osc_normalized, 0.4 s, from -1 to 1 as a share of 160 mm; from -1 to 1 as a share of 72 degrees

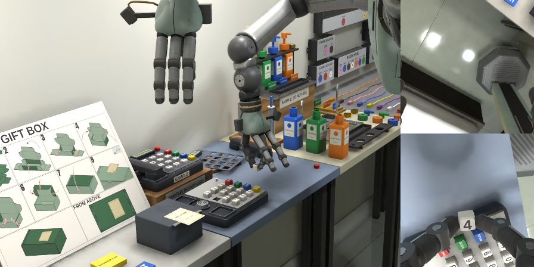R 410 -223 89, -10 10 -99, -71 69 14, 15, tips 0 -17 145, 23 94 136, 0 15 147, -23 93 137. L 480 411 472, 0 0 -100, 0 -100 0, 126, tips 0 76 145, 23 -74 147, 0 -74 147, -23 -74 147. Base. Camera 262 1490 743, 16 -94 -31, -99 -16 -3

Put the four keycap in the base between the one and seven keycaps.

[0.210, 0.287, 0.014, 0.001, -0.004, 0.534, 1.00, 0.000, 0.000, 0.000, 0.000, 0.000, 0.000, 0.000, 0.000, 0.000, 0.000, 0.006, -0.007, -0.002, 0.002, 0.000, 0.000, 0.000, 0.000, -1.00, 0.000, 0.000, 0.000, 0.000, 0.000, 0.000, 0.000, 0.000, 0.000, 0.000, 0.000, 0.000, 0.000, 0.000, 0.000]
